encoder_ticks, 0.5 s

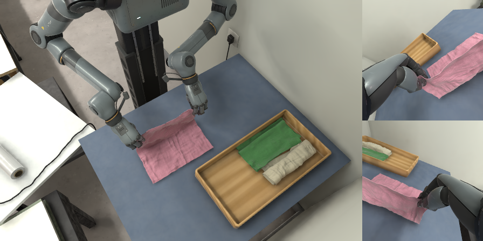R joints -38 34 -15 127 21 -37 27, 355 -247 942, 4 32 -95, 100 -4 3, 0, tips 16 41 124, 24 51 125, 6 50 125, -13 48 121. L joints 2 29 -70 114 -26 -76 77, 358 9 942, 3 0 -100, -100 3 -3, 0, tips 16 -45 121, 24 -54 125, 6 -55 124, -13 -51 121. Torso joints 865. Base. Camera 863 -362 1938, -43 26 -87, 54 84 -1
1615,2436,1878,3488,2284,1627,2359,0,16,41,124,24,51,125,6,50,125,-13,48,121,2073,2374,1253,3340,1754,1187,2919,0,16,-45,121,24,-54,125,6,-55,124,-13,-51,121,865,0,0,2048

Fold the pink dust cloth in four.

1721,2446,1855,3396,2333,1595,2357,0,21,71,111,22,34,118,6,41,121,-13,48,121,2122,2347,1281,3258,1844,1226,2902,0,19,-63,113,23,-41,118,6,-50,121,-13,-51,121,865,0,0,2048
